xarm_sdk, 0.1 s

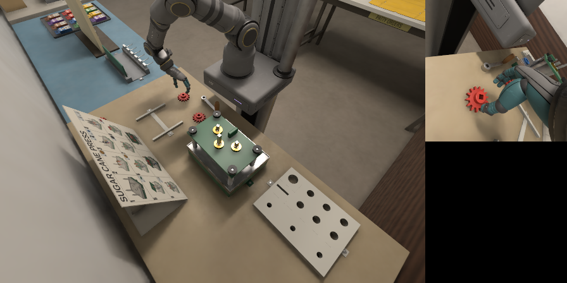R 244 -181 66, 0 1 -100, -25 97 1, 53, tips 13 6 105, 18 72 105, 4 72 105. Base. Camera 654 456 718, -38 -40 -83, -71 70 -1
arm.set_servo_cartesian([243.6, -181.3, 65.8, 179.5, 0.0, -165.3])
arm.set_gripper_position(557)
arm.move_thumb(12.6, 6.3, 104.7)
arm.move_index(17.6, 71.7, 105.4)
arm.move_middle(3.6, 71.8, 105.2)
base.move(0.0, 0.0, 0.0)

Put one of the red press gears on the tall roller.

arm.set_servo_cartesian([243.1, -182.4, 56.7, 180.1, 0.2, -165.0])
arm.set_gripper_position(559)
arm.move_thumb(12.5, 6.3, 104.7)
arm.move_index(17.6, 72.4, 105.4)
arm.move_middle(3.6, 72.0, 105.2)
base.move(0.0, -0.1, 0.0)
